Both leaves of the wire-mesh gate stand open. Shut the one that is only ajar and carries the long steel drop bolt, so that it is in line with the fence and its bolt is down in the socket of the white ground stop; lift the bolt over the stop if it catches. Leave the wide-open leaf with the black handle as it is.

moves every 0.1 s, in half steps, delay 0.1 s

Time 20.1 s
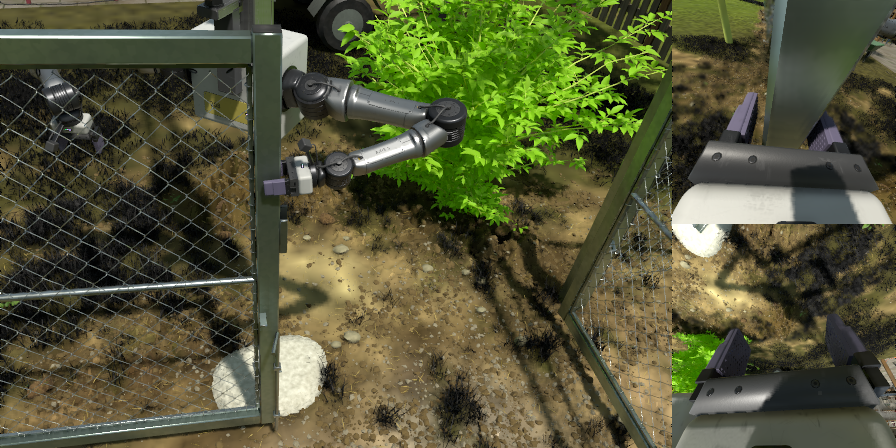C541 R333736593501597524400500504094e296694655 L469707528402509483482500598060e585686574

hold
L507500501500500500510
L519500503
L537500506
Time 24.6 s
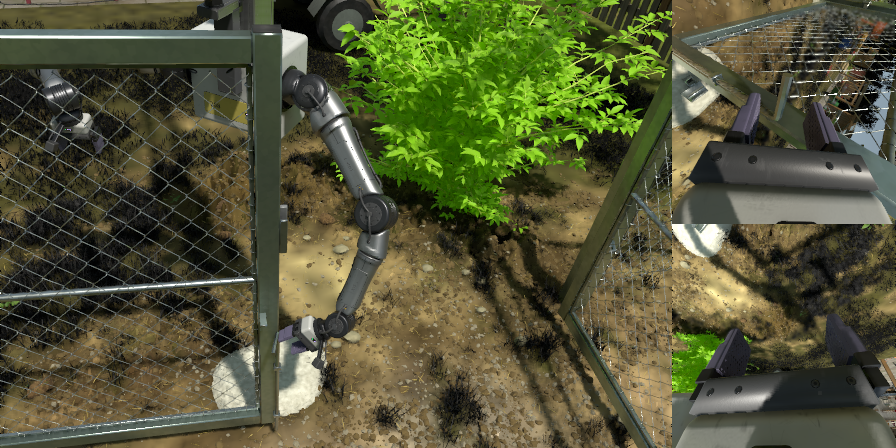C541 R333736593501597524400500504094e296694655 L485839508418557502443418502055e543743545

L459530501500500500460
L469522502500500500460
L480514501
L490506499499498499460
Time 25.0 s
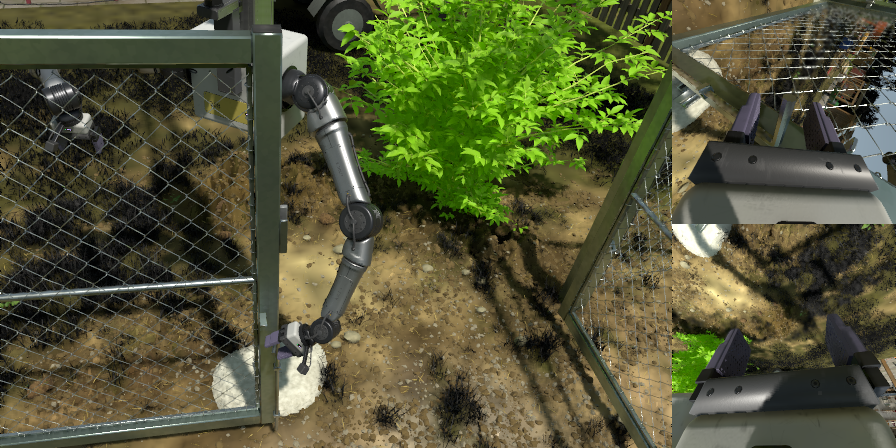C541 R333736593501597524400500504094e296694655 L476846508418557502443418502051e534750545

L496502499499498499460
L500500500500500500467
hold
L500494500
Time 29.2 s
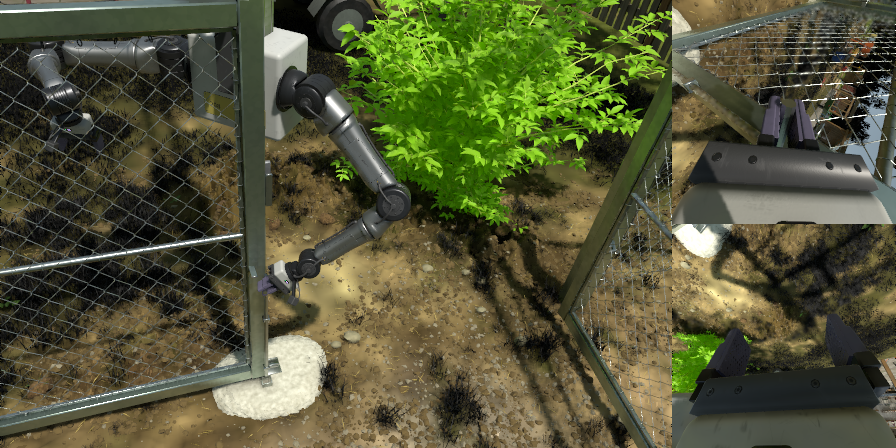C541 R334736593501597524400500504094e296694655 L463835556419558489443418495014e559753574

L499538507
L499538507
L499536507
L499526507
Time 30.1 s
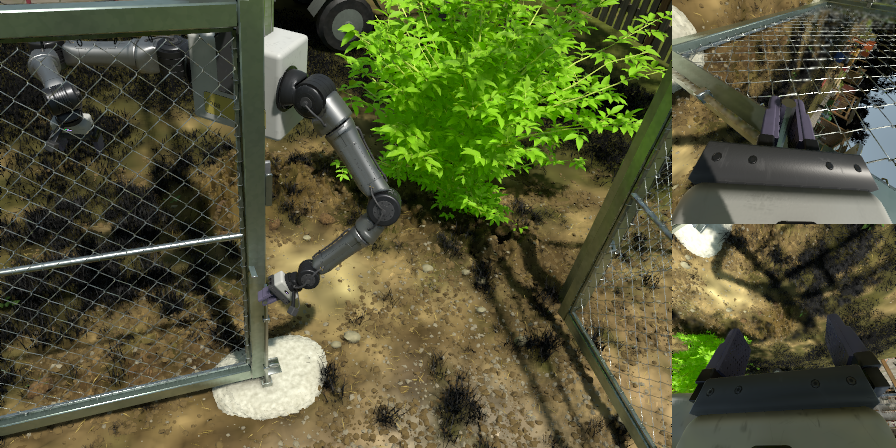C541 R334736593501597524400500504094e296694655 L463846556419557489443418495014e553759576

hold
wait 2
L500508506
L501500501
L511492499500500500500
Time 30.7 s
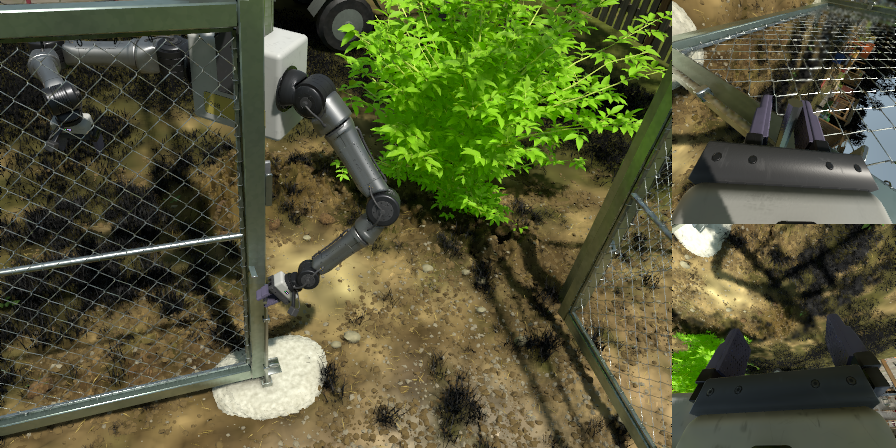C541 R333736593501597524400500504094e296694655 L463848557419557489443418493034e553760576

L523484501
L544472504
L561460503500500500540
L576450498500500500540
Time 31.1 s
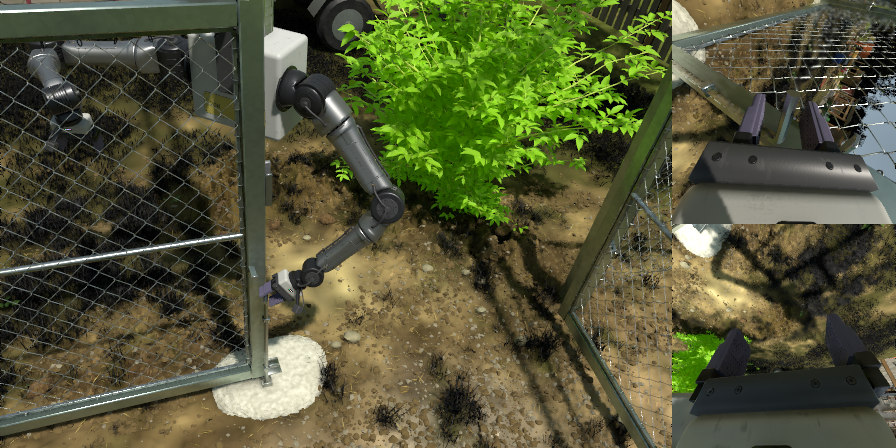C541 R333735593501597524400500504094e296694655 L468844558419557489443418493045e557756577

L585446492500500500540e559428494
L589442488500500500540e557418487
L593442483500500500540e553414488
L593442483500500500536
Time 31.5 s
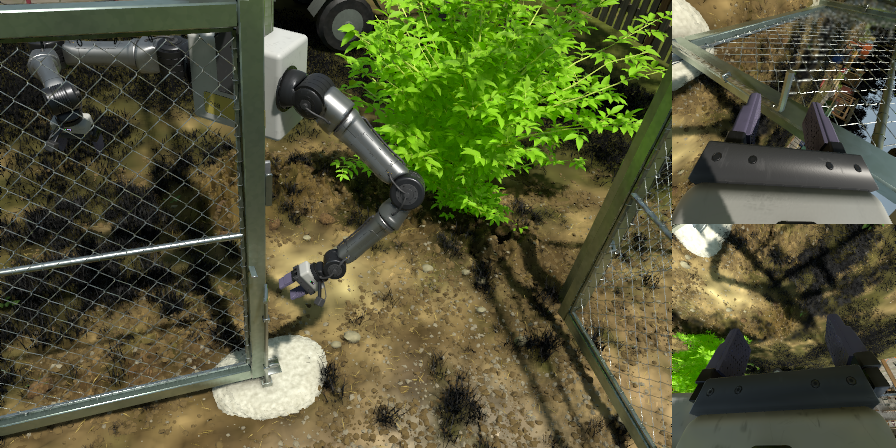C541 R333736593501597524400500504094e296694655 L485833557419558489443418493058e570741576

L586446485
L563460489
L539474492
L517488496
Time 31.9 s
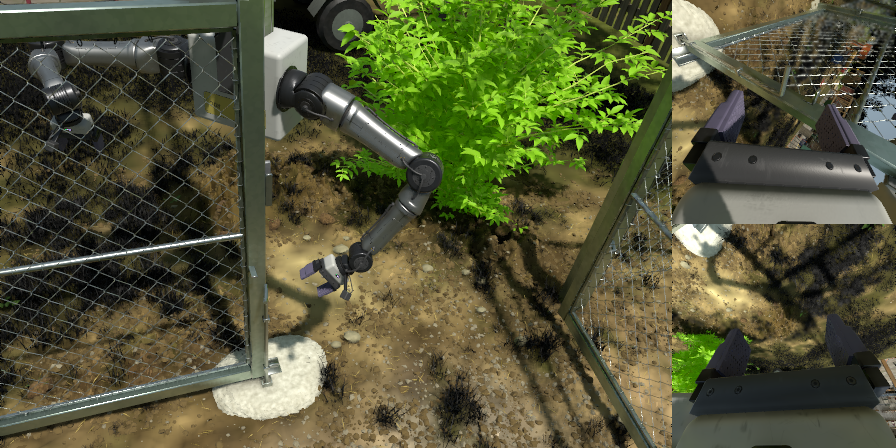C541 R334736593501597524400500504094e296694655 L503822553419558489442419493093e578725574

L506496500
hold
hold
hold
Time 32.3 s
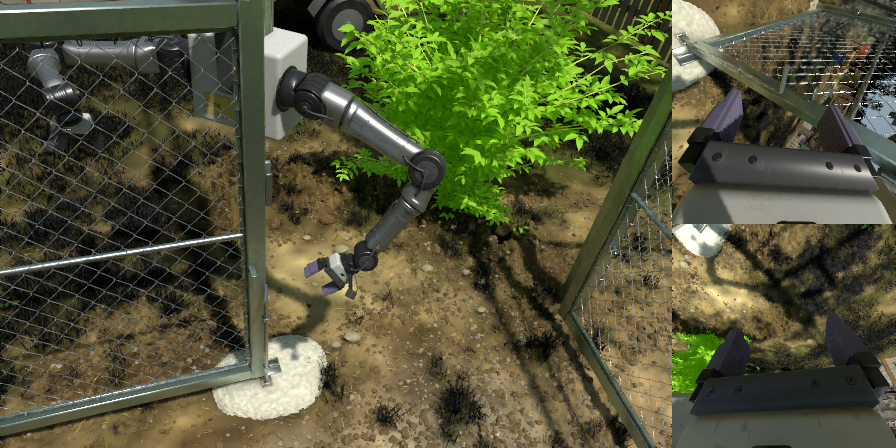C541 R333736593501597524400500504094e296694655 L505820553419558489443418493094e579722574

hold
hold
hold
hold
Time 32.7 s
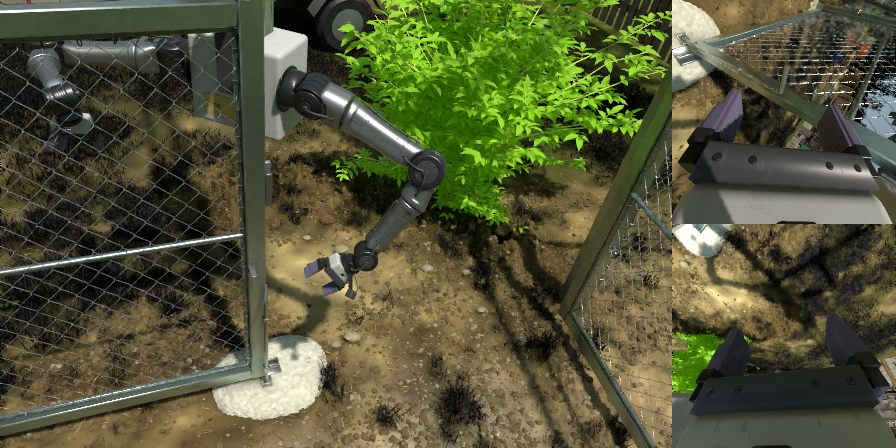C541 R333736593501597524400500504094e296694655 L505820553419558489443418493094e579722574

hold
hold
hold
hold
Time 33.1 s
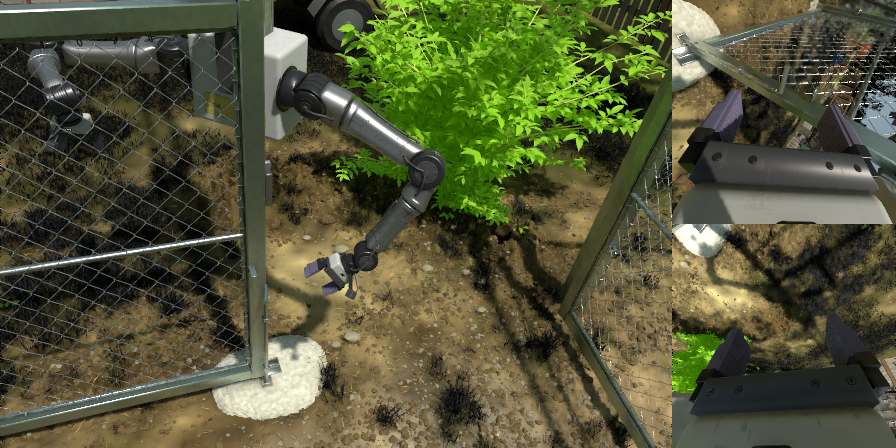C541 R333736593501597524400500504094e296694655 L505820553419558489443418493094e579722574

done
